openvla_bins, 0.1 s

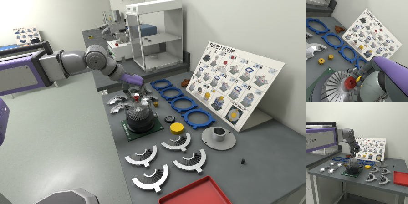R -67 -17 698, 12 85 52, 92 -29 26, 14, tips 15 32 122, 24 66 123, 6 56 121, -8 29 67, -17 31 60. Base. Camera 516, -11 -84 -54

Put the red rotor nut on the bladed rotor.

128 128 128 128 128 128 1 129 127 129 128 128 128 128 129 128 128 128 128 127 128 129 128 128 128
